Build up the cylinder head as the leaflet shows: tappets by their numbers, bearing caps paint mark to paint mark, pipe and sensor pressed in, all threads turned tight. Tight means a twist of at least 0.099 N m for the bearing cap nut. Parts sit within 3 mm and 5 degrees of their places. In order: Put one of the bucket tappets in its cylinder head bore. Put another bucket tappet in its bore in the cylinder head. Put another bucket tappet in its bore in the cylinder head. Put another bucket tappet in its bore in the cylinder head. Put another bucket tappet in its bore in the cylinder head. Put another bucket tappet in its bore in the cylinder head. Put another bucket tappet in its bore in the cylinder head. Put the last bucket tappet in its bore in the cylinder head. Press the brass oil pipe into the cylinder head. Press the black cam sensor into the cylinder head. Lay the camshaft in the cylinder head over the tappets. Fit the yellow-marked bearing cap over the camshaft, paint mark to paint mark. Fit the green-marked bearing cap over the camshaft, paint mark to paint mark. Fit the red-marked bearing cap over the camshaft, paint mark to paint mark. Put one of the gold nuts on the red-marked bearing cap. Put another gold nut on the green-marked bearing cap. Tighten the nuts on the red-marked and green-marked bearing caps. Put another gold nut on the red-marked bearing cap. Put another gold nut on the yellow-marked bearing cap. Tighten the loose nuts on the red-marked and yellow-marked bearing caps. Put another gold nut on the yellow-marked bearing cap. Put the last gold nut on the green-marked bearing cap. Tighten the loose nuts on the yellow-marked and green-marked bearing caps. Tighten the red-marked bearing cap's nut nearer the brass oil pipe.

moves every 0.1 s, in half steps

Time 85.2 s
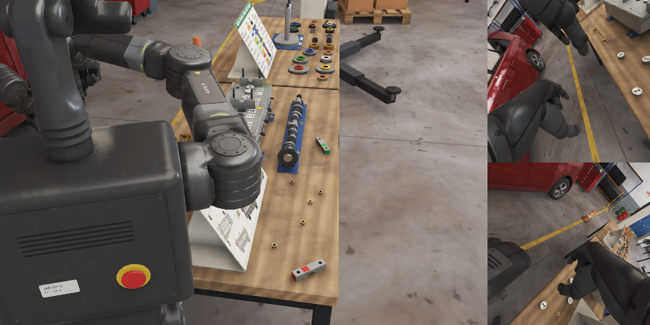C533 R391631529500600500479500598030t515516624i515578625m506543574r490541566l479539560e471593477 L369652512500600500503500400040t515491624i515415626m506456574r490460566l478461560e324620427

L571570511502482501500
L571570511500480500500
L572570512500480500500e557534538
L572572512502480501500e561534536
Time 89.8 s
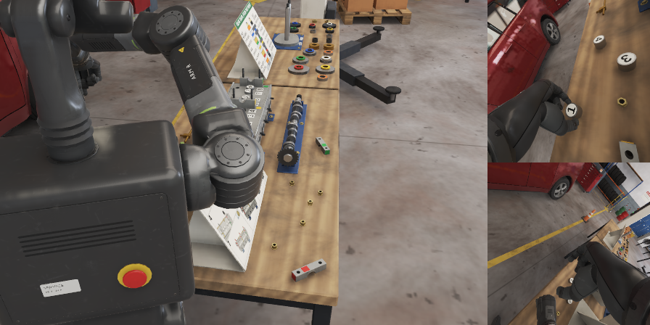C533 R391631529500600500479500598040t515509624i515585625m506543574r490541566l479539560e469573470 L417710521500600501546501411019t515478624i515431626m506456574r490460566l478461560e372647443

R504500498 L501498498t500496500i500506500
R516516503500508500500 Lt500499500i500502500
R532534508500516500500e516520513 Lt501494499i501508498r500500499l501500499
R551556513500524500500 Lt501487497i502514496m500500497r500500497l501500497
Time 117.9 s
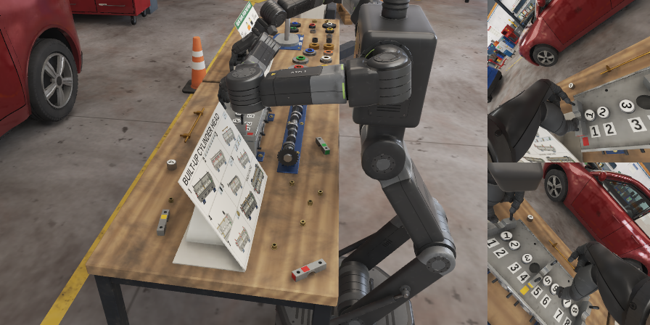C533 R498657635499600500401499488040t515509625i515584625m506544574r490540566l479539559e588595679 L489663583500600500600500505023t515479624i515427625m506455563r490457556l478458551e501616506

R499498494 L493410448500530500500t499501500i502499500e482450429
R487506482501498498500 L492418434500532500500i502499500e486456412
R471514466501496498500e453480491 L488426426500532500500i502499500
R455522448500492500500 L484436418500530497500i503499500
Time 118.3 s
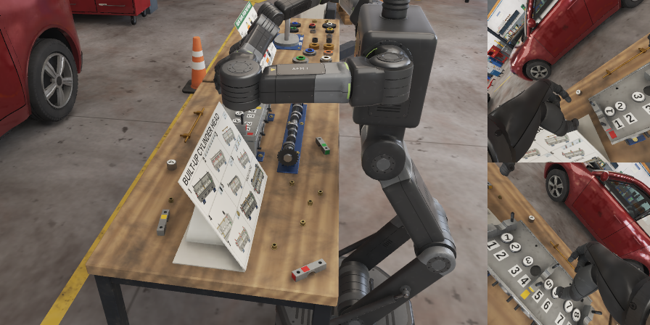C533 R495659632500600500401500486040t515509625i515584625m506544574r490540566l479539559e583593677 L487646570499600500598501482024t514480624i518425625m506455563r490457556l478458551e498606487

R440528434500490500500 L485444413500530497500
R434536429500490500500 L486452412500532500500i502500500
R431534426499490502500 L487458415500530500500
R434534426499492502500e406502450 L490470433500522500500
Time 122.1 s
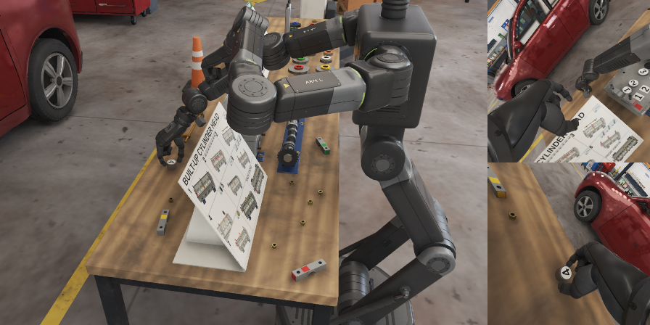C533 R436710571500600500410500456022t515520625i515570625m506544574r490540566l479539559e523630611 L482633546500600500589500454025t514480624i521425625m506455563r490457556l478458551e504603457

Rt500505500i500495500
Rt500505500i500495500
Rt500505500i499500500
Rt500505499i500495499
Rt500511497i501489497m500500497r500500498l500501498
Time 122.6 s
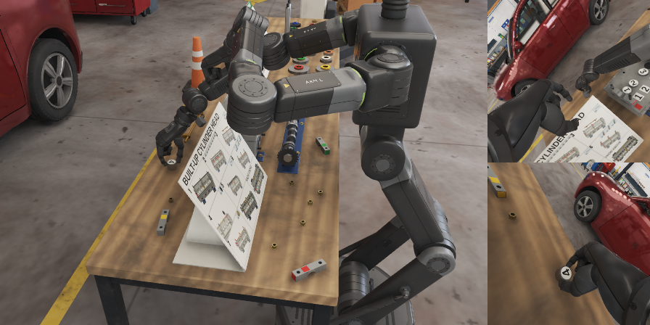C533 R436710571500600500410500456018t515523625i515568626m506544574r490540566l479539559e523630611 L482633546500600500589500454025t514480624i521425625m506455563r490457556l478458551e504603457

Rt501516496i503482495r500500497l501500497
Rt501516496m500500497r500500497l501500497
Rt501518495i503481494m500500497r500500497l501501497
R503494500m500500497r500500497l501500498
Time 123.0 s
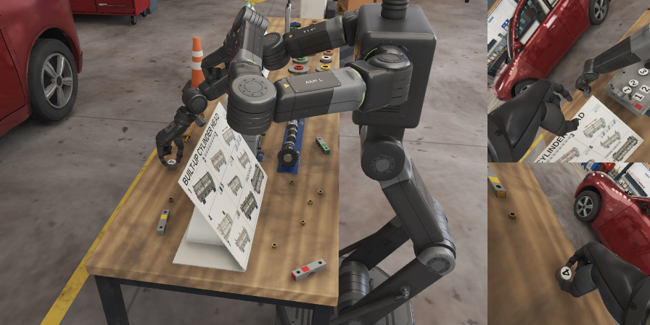C533 R436711571500600500410500457016t515524624i516566625m506544570r490540562l479539556e523630611 L482633546500600500589500454025t514480624i521425625m506455563r490457556l478458551e504603457

R503486500m500500497r500500497l500500498
R503466503500502500500i502482495m500500497r500500497l500500498e493470515
R506446505500506500500e490448528
R517424514500514500500m500500497r500501498l500501498e492420548
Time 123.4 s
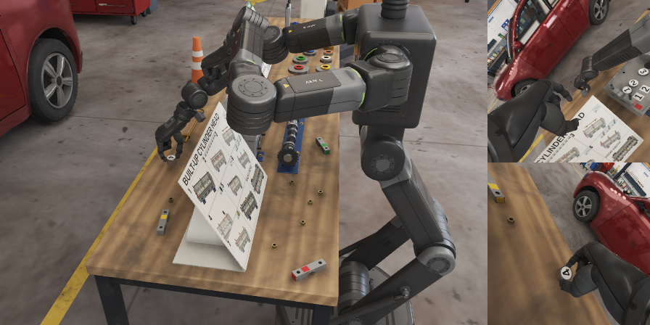C533 R436704572500600500409500458016t515525624i515566626m507544567r490540559l479540553e522624615 L482633546500600500589500454025t514480624i521425625m506455563r490457556l478458551e504603457

R534412525500522500500e502410568
R551412539500528500500t502517496i503482494m500500497r500501498l500501498e516416582
R564424549500532500500
R570434556498532499500
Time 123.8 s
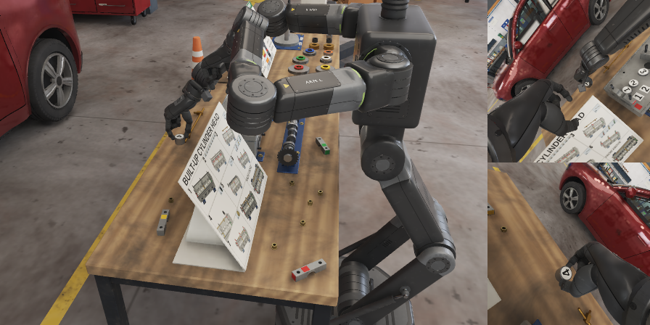C533 R446687579499600500403499477016t515524624i515566625m507544563r490541557l478541551e525606631 L482633546500600500589500454025t514480624i521425625m506455563r490457556l478458551e504603457

R578446560500532497500m500501499r499502499l500501500
R581454562500532497500
R581458565501532498500
R583464567501532498500e552470563
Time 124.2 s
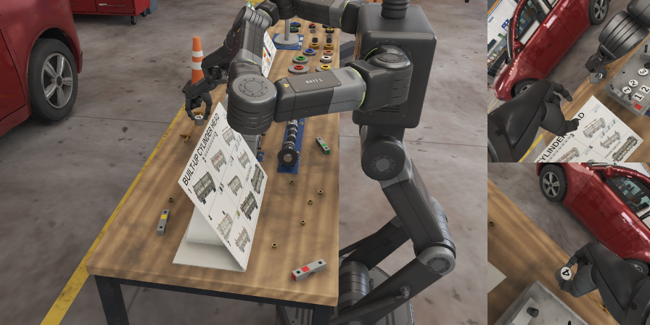C533 R462677592499600500400499500016t515524624i515566625m507545562r490543556l478542551e535598648 L482633547500600500589500454025t514480624i521425625m506455563r490457556l478458551e504603457

R584468565501532498500
R584472565500532497500
R584476568500534497500
R584484568501536498500e561492549
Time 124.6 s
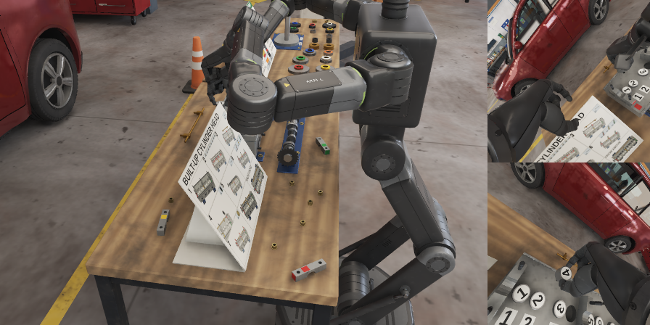C533 R480672606499600499403499524017t515524624i515566625m507545562r490543556l478542551e548594661 L482633547500600500589500454025t514480624i521425625m506455563r490457556l478458551e504603457

R583494567501536498500e559498542
R572514558501534498500e546510532
R556532545501530498500
R532540524501518498500
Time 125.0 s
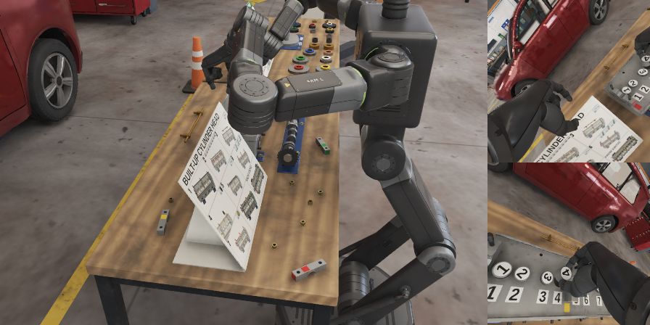C533 R494674619499600500412499547017t515524624i515566625m507545562r490543556l478542551e558596668 L482633547500600500589500454025t514480624i521425625m506455563r490457556l478458551e504603457

R512538507501508498500
R503522500
R501506498501500498500
hold
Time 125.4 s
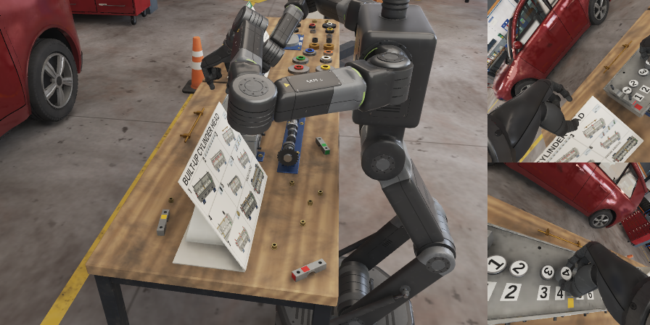C533 R496680620500600500414500550017t515524624i515566625m507545562r490543556l478542551e557599668 L482633547500600500589500454025t514480624i521425625m506455563r490457556l478458551e504603457

hold
hold
hold
hold
R501498496t500518495
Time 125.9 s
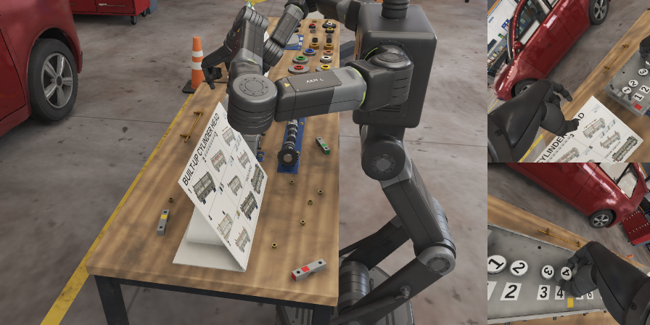C533 R496680620500600500414500550017t515524624i515566625m507545562r490543556l478542551e557599668 L482633547500600500589500454025t514480624i521425625m506455563r490457556l478458551e504603457

hold
hold
R501496498
hold
R500498500
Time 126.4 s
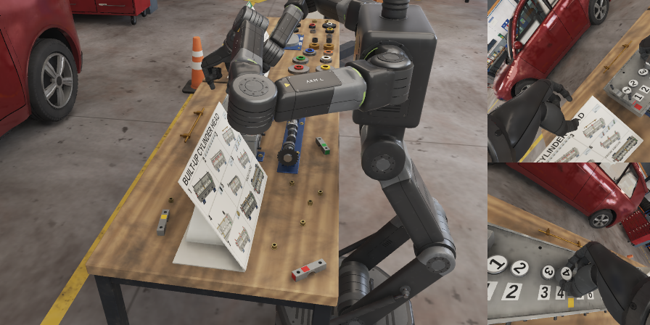C533 R496680620500600500414500550017t514524624i515566625m507545562r490543556l478542551e557599668 L482633547500600500589500454025t514480624i521425625m506455563r490457556l478458551e504603457

R500500503
R501502506
R499504507
R499506504
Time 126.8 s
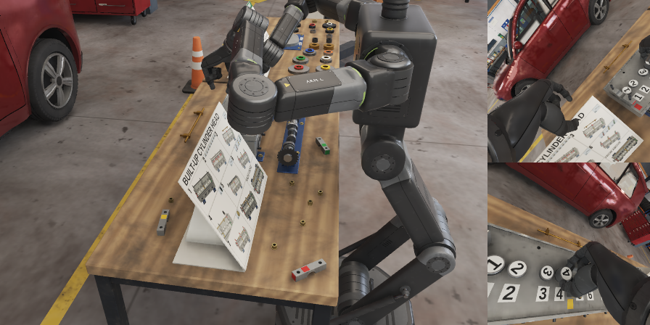C533 R495681621500600500413500550017t514524624i515566625m507545562r490543556l478542551e558599668 L482633547500600500589500454025t514480624i521425625m506455563r490457556l478458551e504603457

R499508502
R500512500t503518496
R501516498
R502514501
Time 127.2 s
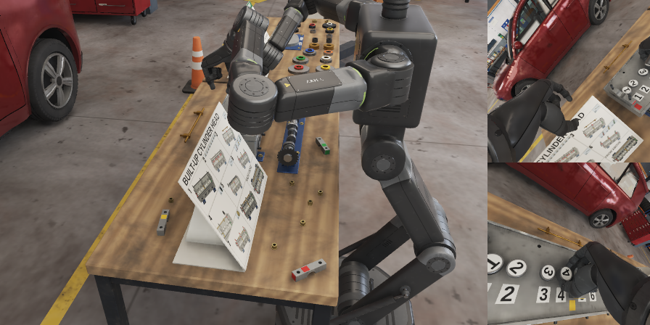C533 R495683621500600500413500550017t515524624i515565625m507545562r490543556l478542551e557601668 L482633547500600500589500454025t514480624i521425625m506455563r490457556l478458551e504603457

R502508501
hold
hold
hold
Rt499492500i500504500l501500500
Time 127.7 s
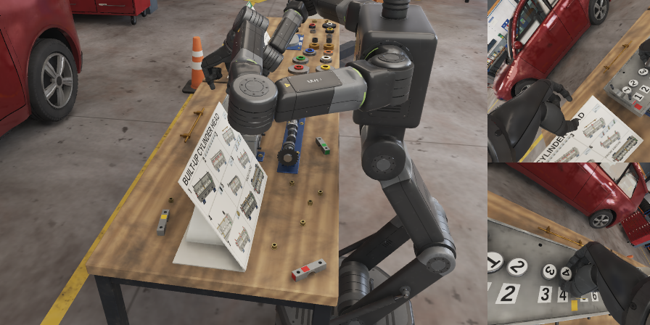C533 R495685621500600501413499550017t515524625i515565625m507545562r490543556l478542551e557602668 L482633546500600500589500454025t514480624i521425625m506455563r490457556l478458551e504603457

Rt499490500i500503500
Rt499489499i500503499
Rt499494500i499504500
Rt500502500i499506500
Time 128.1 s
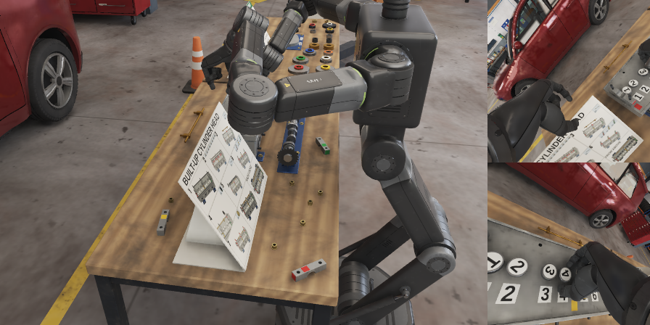C533 R495685621500600501413499550029t514513624i515569625m507545562r490543556l478542551e557602668 L482633547500600500589500454025t514480624i521425625m506455563r490457556l478458551e504603457

Rt500505500
Ri499504501
Rt500503500
hold
Ri499503500
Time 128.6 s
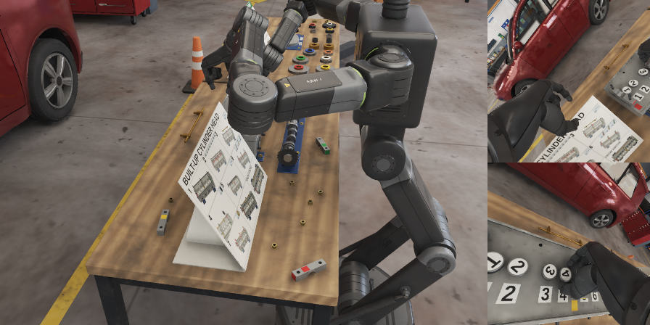C533 R495685621500600500413500550026t514519624i514574626m507545562r490543556l478542551e557602668 L482633547500600500589500454025t514480624i521425625m506455563r490457556l478458551e504603457

hold
Ri500502499
R500496503
R500478503e504484501 Le500502500
R500458503e511472506
R503438503i499501501
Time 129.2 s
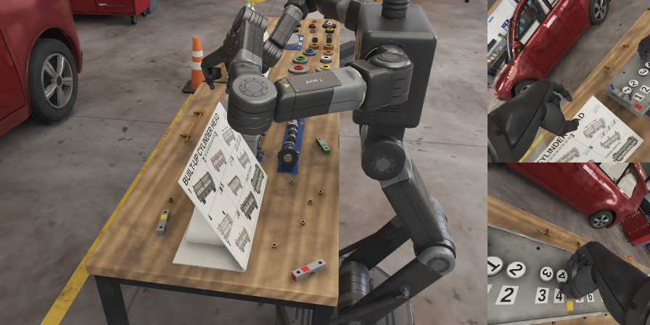C533 R495679621500600500413500550026t514519624i514575625m507545562r490543556l478542551e557599668 L482633547500600500589500454025t514480624i521425625m506455563r490457556l478458551e504603458

R504430501i499499501
R503436500
R501452498i502500500
R501472496t500501500
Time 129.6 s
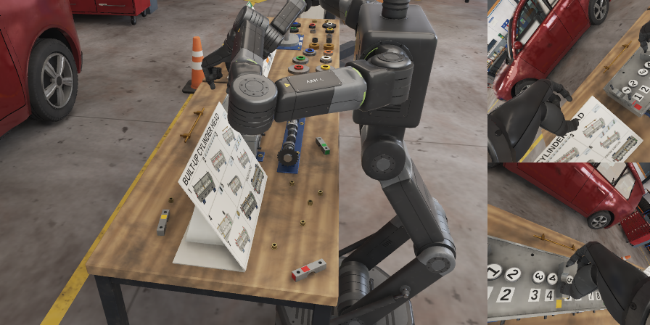C533 R495668622500600500414500550026t514519624i515574626m507545562r490543556l478542551e561594670 L482633547500600500589500454025t514480624i521425625m506455563r490457556l478458551e504603458

Ri502502500
R501498498i502501500
Ri502500500
Ri502500500
Ri502500500
Rt500499500i502502500
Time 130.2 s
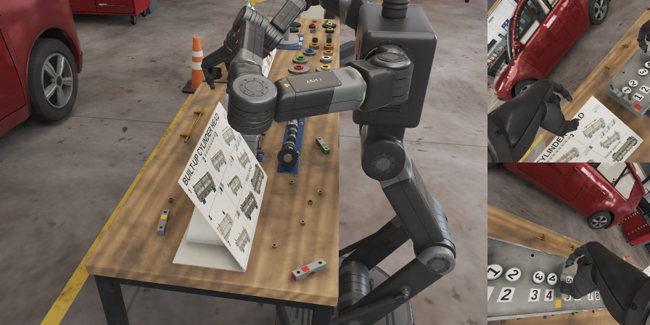C533 R495667621500600500414500550026t514520624i518575626m507545562r490543556l478542551e561593670 L482633547500600500589500454025t514480624i521425625m506455563r490457556l478458551e504603458

Rt500493501i500509501m500499501r500500501
Rt501484502i498518501m500499505r500498502l500499501
Rt501476500i497525498m500501507r500499503l501498503
Rt501480499i497518498m500499509r500498507l501498506
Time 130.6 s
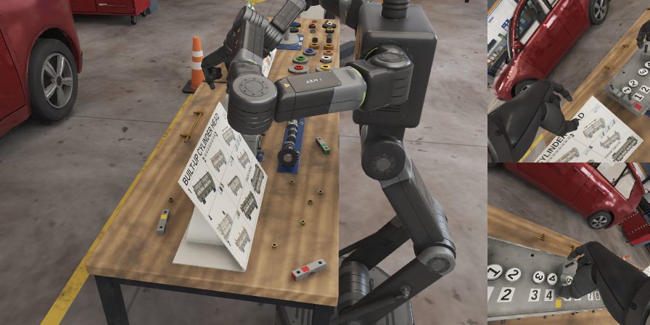C533 R495667621500600500414500550050t515504626i517594626m507544567r490541558l478541552e561593670 L482633547500600500589500454025t514480624i521425625m506455563r490457556l478458551e504603458

Rt500484497i498510498m500499508r500499505l500499504
Ri499505499
Rr500500502l500500502
Rr500500502
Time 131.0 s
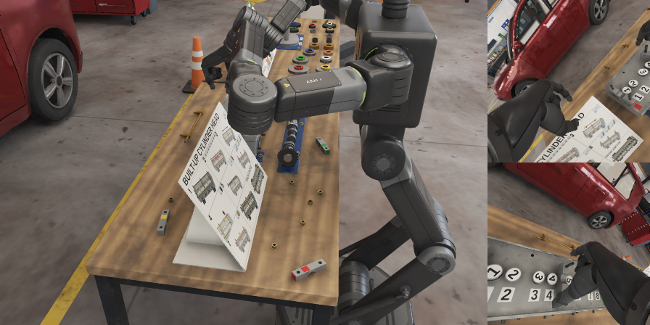C533 R495667621500600500414500550071t515488623i515604624m507543575r490540563l478540557e561593670 L482633547500600500589500454025t514480624i521425625m506455563r490457556l478458551e504603458

R496486502500498500500t500506501i500495501r500500503l501499503
R487468507500496500500t500511501i500489501e507482501
R464466520500492500500t500513501i500488501e506480499
R433480538500486500500t500511498i500492498e500490497
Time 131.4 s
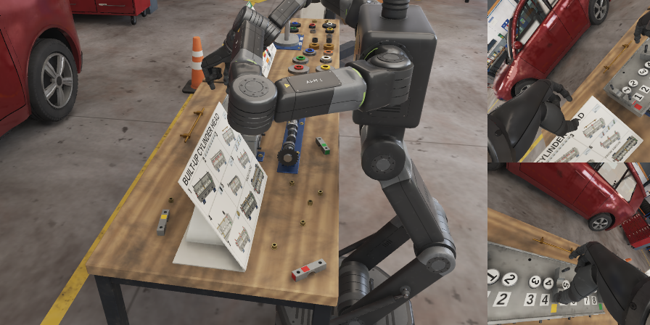C533 R491663624500600500412500547054t515499624i515592626m507543575r490540566l479539560e562591670 L482633547500600500589500454025t514480624i521425625m506455563r490457556l478458551e504603458

R413502551500484500500t500510492i500492490e489502494 Le503492500
R408520554499484502500t500513484i500489483e478510490
R410534551500484503500t501510485i501490485
R413544551502486501500t501510490i501490491
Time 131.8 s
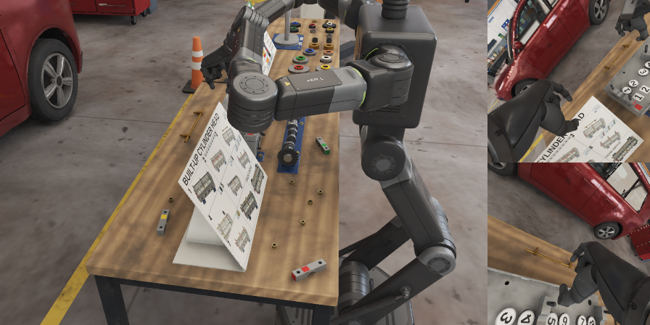C533 R472667635501600500407501536032t516514610i516578610m507543575r490540566l479539560e558592667 L482633547500600500589500454025t514480624i521425625m506455563r490457556l478458551e504602457

R420556546502486501500t501511496i501490498
R426566541500486503500t501510499i501490500
R438582535500486503500t501509500i501495500e454548468
R449592528500486503500t501506500i501494500e456554465
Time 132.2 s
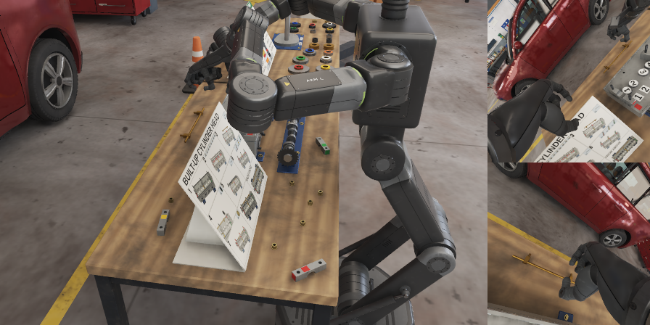C533 R456681644501600500404501527014t517526607i517567608m507543575r490540566l479539560e548601661 L482633547500600500589500454025t514480624i521425625m506455563r490457556l478458551e504602457

R462600521500488503500e456564462
R476604514500490503500t500499500
R488592506502492501500t500500499
R496570502t500498499i500499499
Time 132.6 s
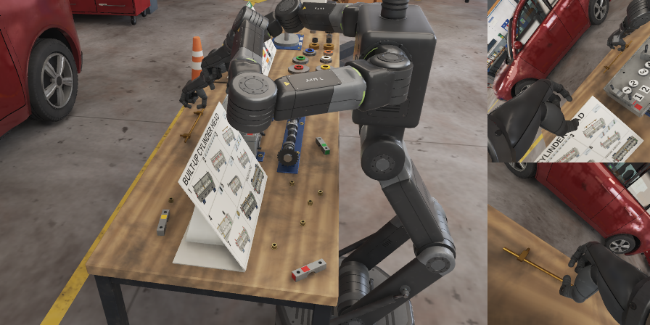C533 R449702648501600500402501519010t517529607i518563608m507543575r490540566l479539560e541614654 L482633547500600500589500454025t514480624i521425625m506455563r490457556l478458551e504602457

R500542500500498503500t500502498i500497498m500500499r500500499l500500499
Rt500502500i499500500r500499500l500501500
R503502497t500502500i500498500r500500499
R503498497500500500500t500501501i500501501r500500501
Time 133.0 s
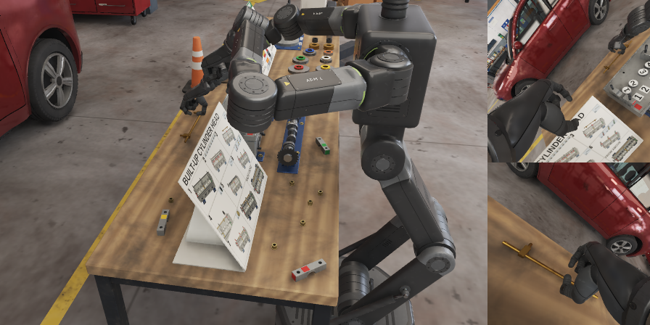C533 R449708648499600500402499518007t517531606i518562608m507543574r490540566l479539560e540618652 L482633547500600500589500454025t514480624i521425625m506455563r490457556l478458551e504602457

hold
Rl500499500
hold
R503506497
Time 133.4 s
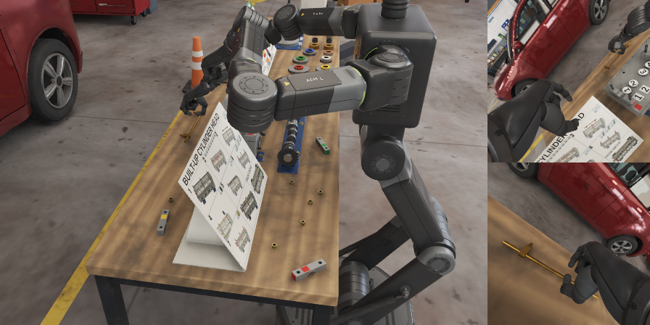C533 R449708648500600500402500518007t517531606i518563608m507543574r490540567l478539560e540619652 L482633547500600500589500454025t514480624i521425625m506455563r490457556l478458551e504602457

R501522496
R501534496
R501536496
R501532498
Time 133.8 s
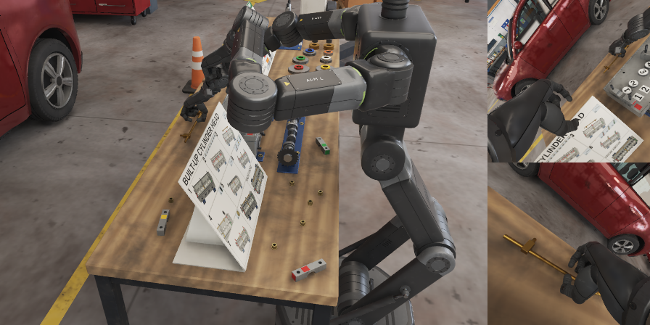C533 R449715647500600500402500518007t517531606i518563608m507543574r490540567l478539560e539624649 L482633547500600500589500454025t514480624i521425625m506455563r490457556l478458551e504602457

R501526498
R503518500
hold
R503500497
hold
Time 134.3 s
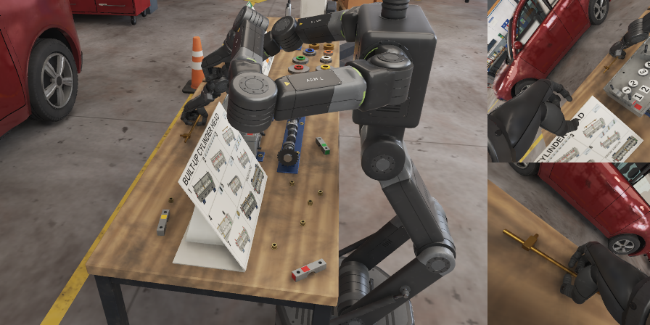C533 R449719647500600500402500518007t517531606i518562608m507543574r490540567l478539560e538627647 L482633547500600500589500454025t514480624i521425625m506455563r490457556l478458551e504602457

hold
R503498497501498498500t500505500i500495500
hold
hold
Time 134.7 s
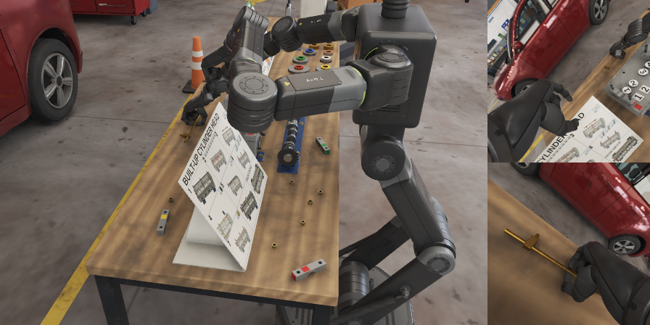C533 R449719647500600500401500517001t517535606i518559607m507543574r490540567l478539560e538627647 L482633547500600500589500454025t514480624i521425625m506455563r490457556l478458551e504602457

Rt500497500i500495500
hold
Ri500496501
R503500500t500501499i500500499r500500499
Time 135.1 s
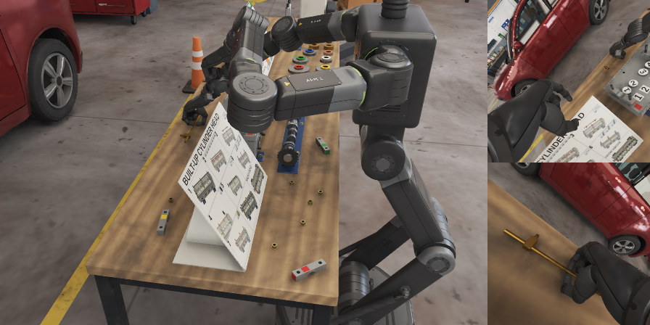C533 R449719647500600500401500517002t517532606i519555608m507543574r490540566l478539560e538627647 L482633547500600500589500454025t514480624i521425625m506455563r490457556l478458551e504602457

Rt501505498i501498498m500500498r500500497l501501498
Rt501507497i501496497m500500497l501500497
Rm500500497r500500497l501501497
Rt500505498i500495498m500500497r500500497l501500497
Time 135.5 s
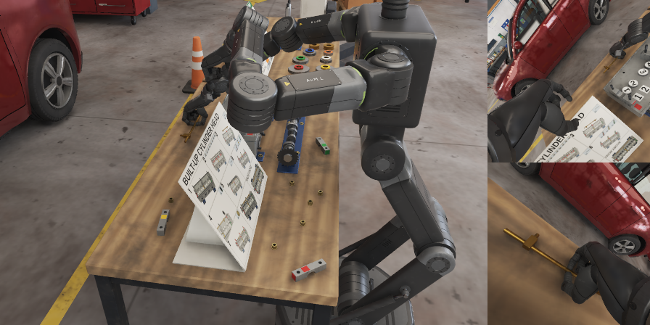C533 R449719647500600500401500517000t518535605i519554606m507543571r490540563l479539557e538627647 L482633547500600500589500454025t514480624i521425625m506455563r490457556l478458551e504602457

Rm500500497r500500497e495494496
R501494498m500500497r500500497l500500498
R503488500t500505498m500500497r500500497l500500498
R503480500i501495498m500500497l500500498
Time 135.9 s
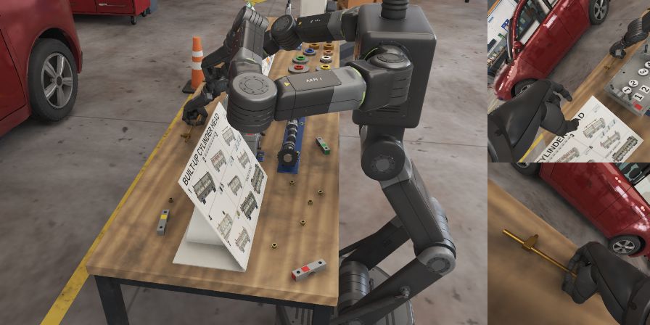C533 R449718648500600500401500517000t517536605i519554607m507543567r490540559l479539554e538626647 L482633547500600500589500454025t514480624i521425625m506455563r490457556l478458551e504602457

R503472500t501506498m500500497r500501497l500501498
R503468497
R503466497i501494497m500501498l500501499
R501452498
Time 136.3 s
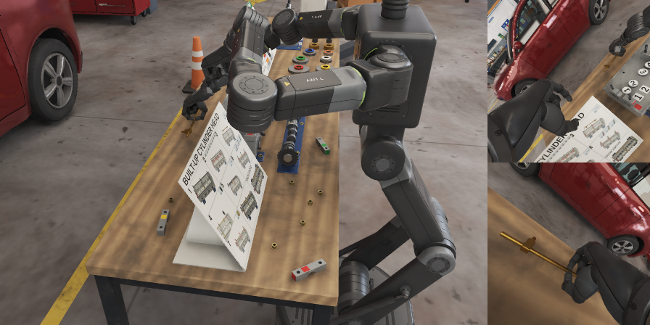C533 R449713647500600500401500517000t517536606i519554608m507544564r490541557l478541552e539622650 L482633547500600500589500454025t514480624i521425625m506455563r490457556l478458551e504602457

R501434498r500501499l500501499
R503414497e513444526
R503398497e513438526
R503390497m500501499r499502499e518438525
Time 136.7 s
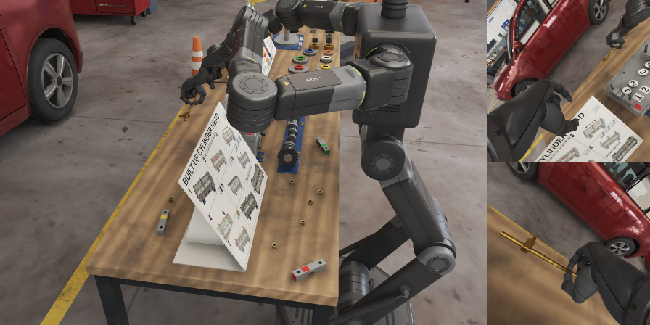C533 R449693648500600501401500517000t518536606i519553608m507544563r490542556l478542551e541610655 L482633547500600500589500454025t514480624i521425625m506455563r490457556l478458551e504602457

R504392498e521442522
R501390498e519444518
R501390498e516452513
R503394497e515456510
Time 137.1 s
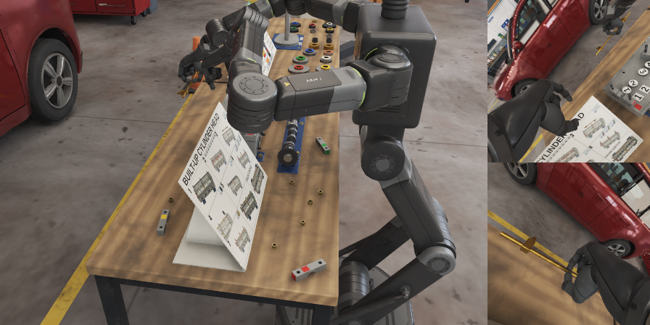C533 R449671648500600501401500517000t518536606i519553608m507545562r490543556l478542551e546599660 L482633547500600500589500454025t514480624i521425625m506455563r490457556l478458551e504602457

R503400497e513456506
R501420498
R501444498
R503472497
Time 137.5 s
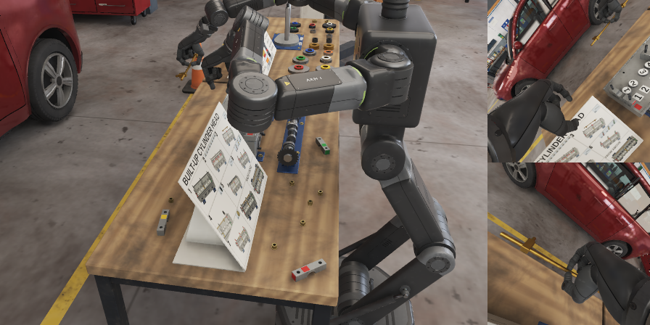C533 R449656647500600500401500517000t518536606i519553608m507545562r490543556l478542551e548592661 L482633547500600500589500454025t514480624i521425625m506455563r490457556l478458551e504602457

hold
hold
R501496498
hold
B497495500
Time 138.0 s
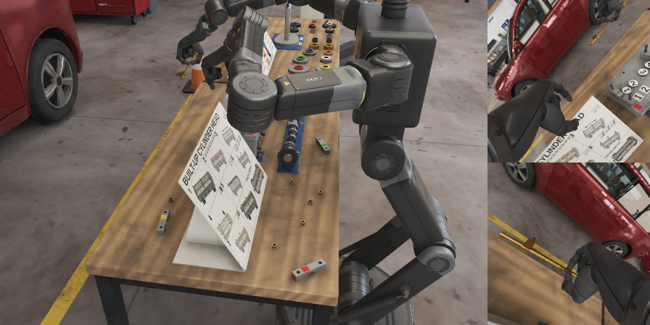C533 R449656647500600500401500517000t518536606i519553608m507545562r490543556l478542551e548591661 L482633547500600500589500454025t514480624i521425625m506455563r490457556l478458551e504602457

B490487500
B483477500
B478468500
B472460500
